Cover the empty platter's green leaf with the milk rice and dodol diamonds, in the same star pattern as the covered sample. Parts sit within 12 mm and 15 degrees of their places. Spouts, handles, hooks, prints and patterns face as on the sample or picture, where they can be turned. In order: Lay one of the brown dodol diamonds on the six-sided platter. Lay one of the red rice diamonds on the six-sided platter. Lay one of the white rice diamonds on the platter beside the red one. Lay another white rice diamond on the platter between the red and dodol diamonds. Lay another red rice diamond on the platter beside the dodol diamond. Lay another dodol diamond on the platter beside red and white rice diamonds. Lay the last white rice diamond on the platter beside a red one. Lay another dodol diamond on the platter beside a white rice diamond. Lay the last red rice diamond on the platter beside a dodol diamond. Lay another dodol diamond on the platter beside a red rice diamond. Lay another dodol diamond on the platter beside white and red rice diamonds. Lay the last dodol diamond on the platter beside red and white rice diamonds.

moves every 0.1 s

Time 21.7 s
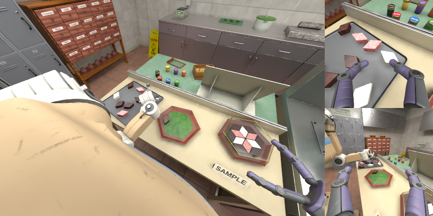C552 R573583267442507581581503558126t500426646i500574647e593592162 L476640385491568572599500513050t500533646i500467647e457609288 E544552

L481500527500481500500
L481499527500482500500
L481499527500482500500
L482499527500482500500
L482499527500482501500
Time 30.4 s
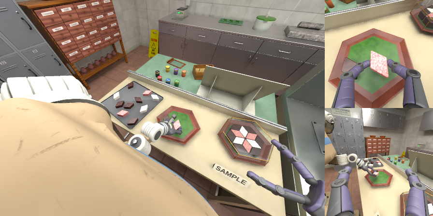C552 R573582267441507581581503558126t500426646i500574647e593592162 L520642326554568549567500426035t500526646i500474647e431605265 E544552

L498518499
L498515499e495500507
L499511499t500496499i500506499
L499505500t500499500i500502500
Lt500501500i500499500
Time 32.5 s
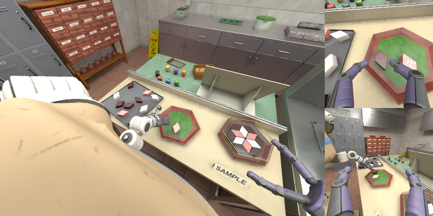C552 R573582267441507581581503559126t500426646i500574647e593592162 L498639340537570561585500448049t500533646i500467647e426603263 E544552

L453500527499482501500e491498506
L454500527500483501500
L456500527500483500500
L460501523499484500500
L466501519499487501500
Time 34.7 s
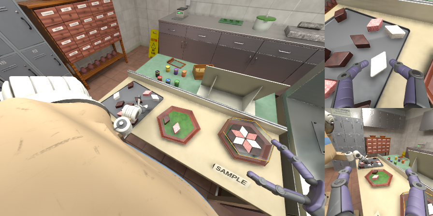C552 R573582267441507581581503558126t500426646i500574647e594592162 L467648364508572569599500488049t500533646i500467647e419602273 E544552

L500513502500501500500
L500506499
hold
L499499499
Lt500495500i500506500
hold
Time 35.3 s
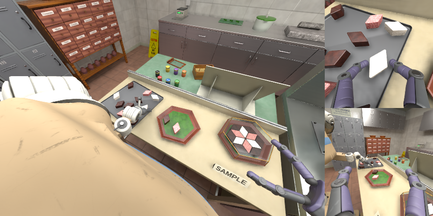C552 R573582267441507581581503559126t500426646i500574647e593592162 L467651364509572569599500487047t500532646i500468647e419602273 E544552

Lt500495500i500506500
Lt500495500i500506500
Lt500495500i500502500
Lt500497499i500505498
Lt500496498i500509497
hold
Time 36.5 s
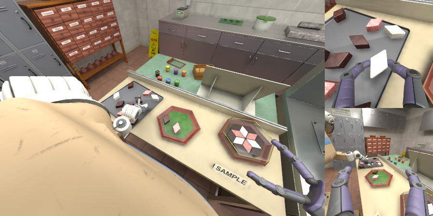C552 R573582267441507581581503559126t500426646i500574647e594592162 L467646364509572569599500486035t500527646i500474646e418602274 E544552

L507473495500506500500
L513478493500511500500
L518487490500516500500
L521493488500518500500
L521497486500518499500
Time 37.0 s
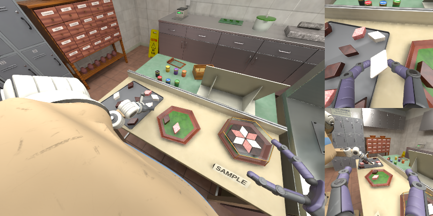C552 R573582267441507581581503559126t500426646i500574647e594592162 L477638360526572565592501462035t500527646i500474646e410598278 E544552

L522499486500518499500
L522500486499518500500
L522500487499518500500
L522500487500519499500
L522500487500519499500
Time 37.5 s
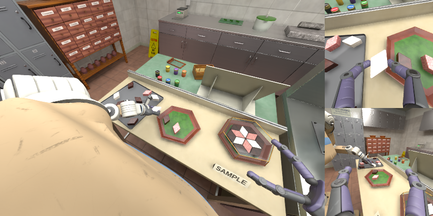C552 R573582267441507581581503558126t500426646i500574647e594592162 L489638353546572553575501434035t500527646i500475646e404592288 E544552

L521500487499518500500
L522500487499518500500
L522500487499519499500
L521500488500518499500
L521500488500518500500
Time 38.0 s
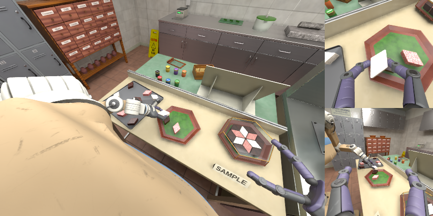C552 R573582267441507581581503558126t500426646i500574647e594592162 L502639345561572534548500412035t500527646i500475646e405590301 E544552

L522499488500518500500
L521499488499518500500
L521499488499518500500
L522499488500518500500
L522499488500518500500
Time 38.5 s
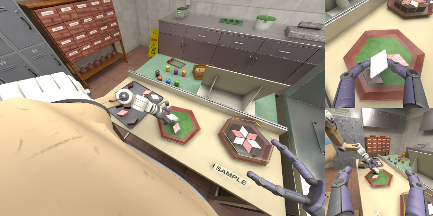C552 R573582267442507581581503558126t500426646i500574647e593592162 L514639339568572511516500401035t500527646i500475646e412589313 E544552

L522499488500518500500
L522499488500518500500
L522499488500518499500
L523499488500518499500
L521499489500517500500
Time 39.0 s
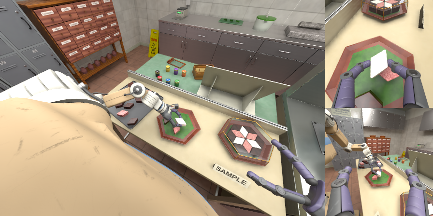C552 R573582267442507581581503558126t500426646i500574647e593592162 L527640332569572488483500402035t500527646i500475646e426591322 E544552

L518498490500515500500
L513498492500511500500
L507499495500506500500
hold
hold
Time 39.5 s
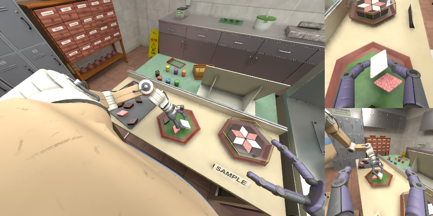C552 R573582267441507581581503558126t500426646i500574647e593592162 L532640329566572479469500405035t500527646i500475646e435591326 E544552

hold
L499504500
L499511500
L499516499
L498517499
L497514499
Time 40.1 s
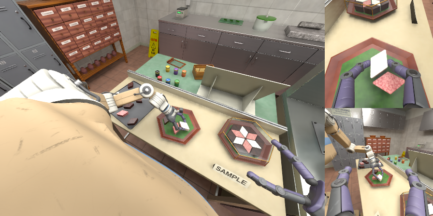C552 R573582267441507581581503558126t500426646i500574647e593592162 L531647329566572479469500405035t500527646i500475646e435592324 E544552

L497509499t500496499i500505499
L498504499t500499500i500502500
Lt500501500i500499500
Lt500503500i500497500
Lt500505500i500495500
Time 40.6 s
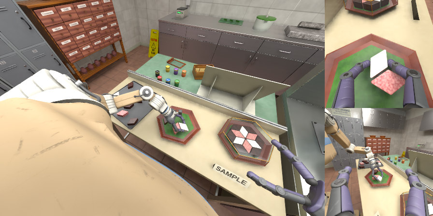C552 R573582267441507581581503559126t500426646i500574647e593592162 L531650329566572479469500405039t500528646i500473647e435593323 E544552

Lt500506500i500494500
Lt500504500i500496500
hold
hold
hold
L499492499
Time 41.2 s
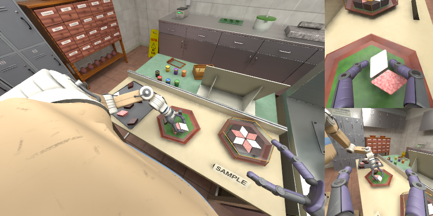C552 R573582267441507581581503558126t500426646i500574647e593592162 L531649329566572479469500405049t500534646i500468647e435593323 E544552

L498484500
L490478504500498500500
L480477508500495500500
L469483514500492500500
L461490518499491499500
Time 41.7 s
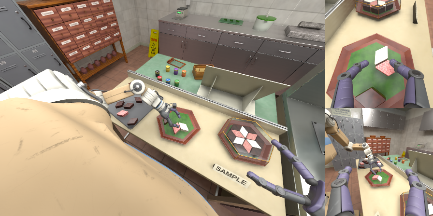C552 R573582267441507581581503559126t500426646i500574647e593592162 L521640334568572485478500402049t500534646i500468647e425589325 E544552

L457495520499489499500
L454498521500488499500
L454500522500488499500
L452500523500488499500
L454500522500488499500
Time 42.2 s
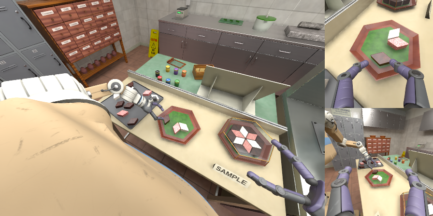C552 R573582267441507581581503559126t500426646i500574647e594592162 L496639347571571500500499400050t500534646i500468647e404578318 E544552

L452500522501488500500
L453500521501488500500
L454499521500488500500
L453500521500487500500
L455500521501488499500
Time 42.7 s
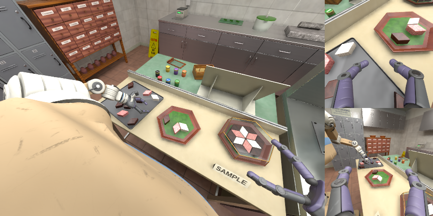C552 R573582267441507581581503559126t500426646i500574647e594592162 L470639360569570516523500403050t500534646i500468647e392570308 E544552

L453500522501488499500
L453499522500487500500e491492489
L454500521500487500500e493492492
L455500521500488500500
L454499522501488500500
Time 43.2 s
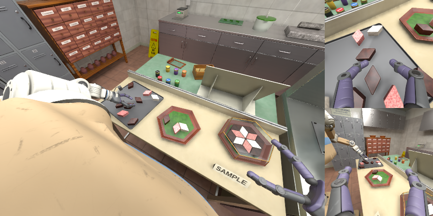C552 R573582267441507581581503559126t500426646i500574647e594592162 L445640373565569532544499410050t500534646i500468647e388566303 E544552

L454499522501488500500
L455500521500488500500
L453499522500487500500
L454499521501487500500
L456499520501488500500
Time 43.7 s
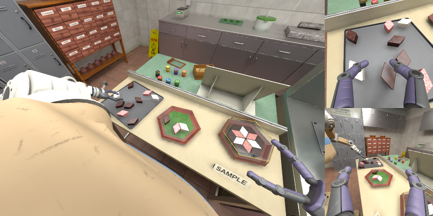C552 R573582267441507581581503559126t500426646i500574647e594592162 L419640386557568546564499423050t500534646i500468647e388565304 E544552

L461499518501490501500
L468499515501491501500
L478499511500493500500
L485499507500496500500
L492498503
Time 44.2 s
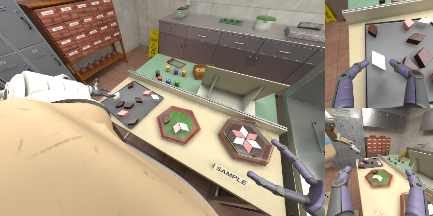C552 R573582267441507581581503558126t500426646i500574647e594592162 L405640393551568553572500431050t500534646i500468647e390564310 E544552

L498498499500499501500
hold
hold
hold
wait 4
L505502502
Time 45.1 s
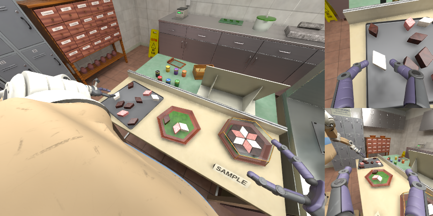C552 R573582267441507581581503558126t500426646i500574647e594592162 L405640393550569553573500431050t500534646i500468647e390564310 E544552

L509508506
L510514509
L509517509
L506516505500499500500
L502512500
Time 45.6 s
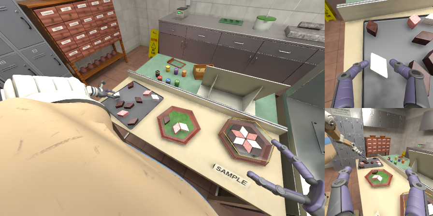C552 R573582267442507581581503558126t500426646i500574647e594592162 L410648397550568553573500432050t500534646i500468647e396569316 E544552

L500506498
hold
hold
Lt500495500i500505500
hold
Lt500494500i500505500
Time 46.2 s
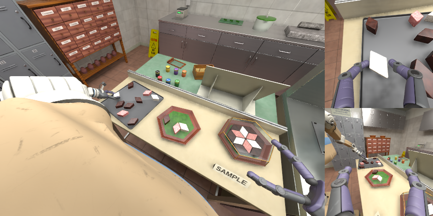C552 R573582267441507581581503558126t500426646i500574647e594592162 L410650397550569553573500432043t500530646i500471647e398570317 E544552

Lt500494500i500505500
Lt500494500i500505500
Lt500498499i500504499
Lt500496498i500509497
hold
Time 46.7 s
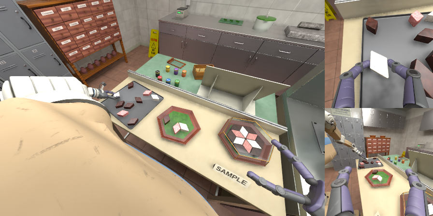C552 R573582267441507581581503558126t500426646i500574647e594592162 L410650397550569553573500432037t500527646i500474646e398570317 E544552

Lt500494499
Li500507499
hold
hold
hold
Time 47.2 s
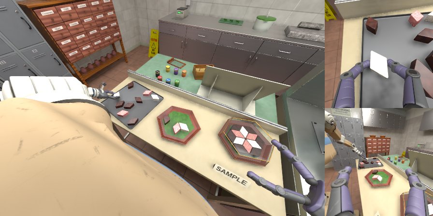C552 R573582267441507581581503558126t500426646i500574647e594592162 L410650397550569553573500432036t500526646i500474647e398570317 E544552

L500491499
L501482498
L505474495501502500500
L511471491501504500500e483486484
L523476485500508500500
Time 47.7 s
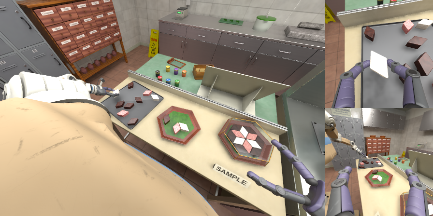C552 R573582267441507581581503559126t500426646i500574647e594592162 L414640395551569551570500429036t500526646i500474647e392566311 E544552

L535485479500511500500
L542492475501513499500
L544496472500514499500
L545498471500515499500
L546499471500515499500e499500499
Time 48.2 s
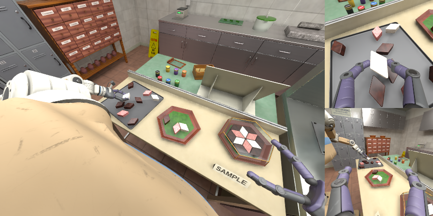C552 R573583267441507581581503559126t500426646i500574647e594592162 L437638381563569537550500414036t500526646i500474647e388565305 E544552

L546499472500515499500
L545499472500516500500
L547499471500516500500
L546499471500515499500
L546499471500515499500
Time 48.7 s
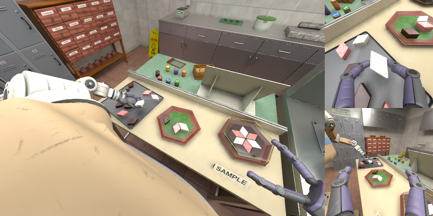C552 R573582267441507581581503558126t500426646i500574647e594592162 L463638365571568518524500403036t500526646i500474647e390567307 E544552

L546499472500515500500
L546499472500515500500
L546499472500515499500e515505521
L546499472500515499500
L545499473500515500500
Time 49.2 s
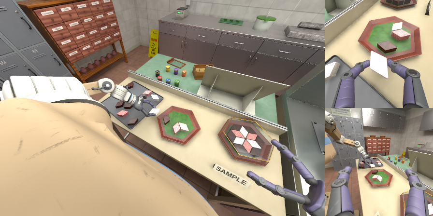C552 R573582267442507581581503558126t500426646i500574647e594592162 L488639350573568497496500400036t500526646i500474647e397571316 E544552

L546499472500515500500
L545499472500514500500
L541498475500513500500
L534498480500511500500
L525498485499509500500
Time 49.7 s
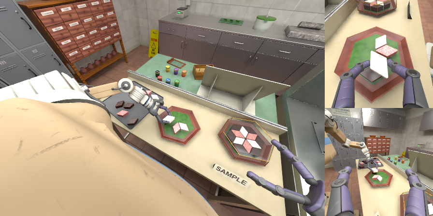C552 R573582267442507581581503558126t500426646i500574647e593592162 L510640337570569480473500404036t500526646i500474647e412580325 E544552

L516498489499506500500
L507499494
hold
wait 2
L500498499
hold
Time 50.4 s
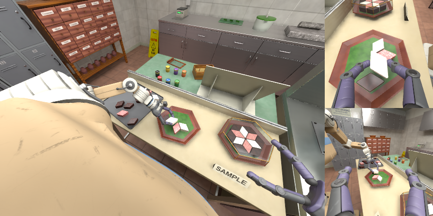C552 R573582267441507581581503559126t500426646i500574647e593592162 L513640335569569477469499405036t500526646i500474647e417582326 E544552

L500501499
L499507499
L499512499
L499517499
L500516499
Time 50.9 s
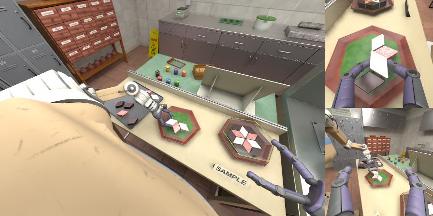C552 R573582267441507581581503558126t500426646i500574647e593592162 L513646334569568477469499405036t500526646i500474647e418584325 E544552

L500513499
L499507500501500500500t500497499i500504499
L499502499t500501500i500501500
Lt500502500i500498500
Lt500504500i500496500
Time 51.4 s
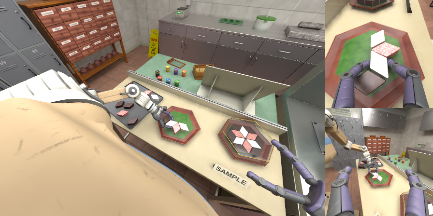C552 R573582267441507581581503559126t500426646i500574647e593592162 L513649335569568477469500405039t500528646i500472647e419586324 E544552

Lt500507500i500493500
Lt500505500i500495500
hold
hold
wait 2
L500491499
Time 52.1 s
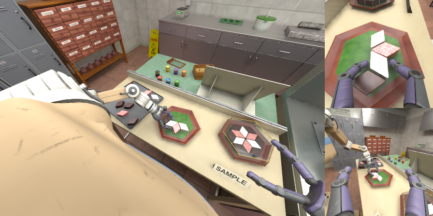C552 R573582267441507581581503558126t500426646i500574647e593592162 L513649335569569477469500405050t500533646i500467647e419586324 E544552

L498482499500499500500
L487478501500495500500
L474478503500491500500
L461483505500487499500
L453490506500484499500
